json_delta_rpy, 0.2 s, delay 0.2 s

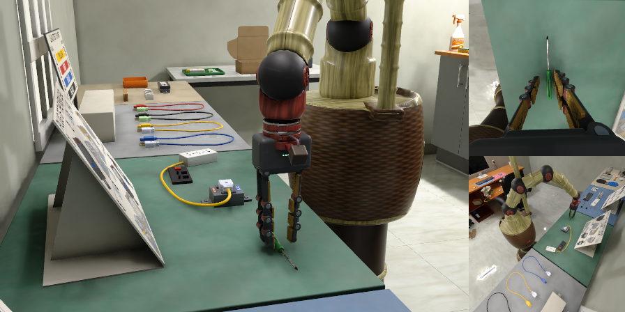R 289 650 33, 0 0 -100, 96 27 0, 34. Base. Camera 377 1470 419, -1 -96 -29, -100 1 -1

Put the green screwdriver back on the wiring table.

{"arm": {"position": {"x": -0.2, "y": 0.7, "z": 19.9}}}
